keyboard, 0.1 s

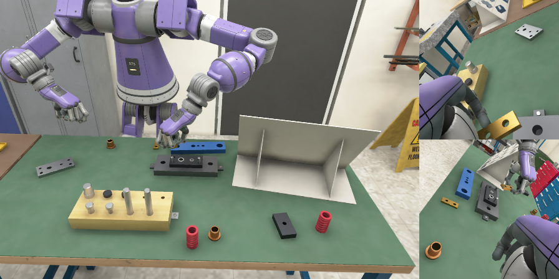R -449 489 832, 0 100 0, 96 0 -26, 26, tips 16 18 107, 16 75 108, 6 43 75, -10 40 66. L -103 522 744, 0 100 0, 85 0 53, 8, tips 17 -30 107, 19 -62 108, 7 -45 63, -10 -43 56. Base. Camera 632, 2 55 84, 100 -3 0

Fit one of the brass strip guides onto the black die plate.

R> x1 L> a1 f4 w4 e4 x8
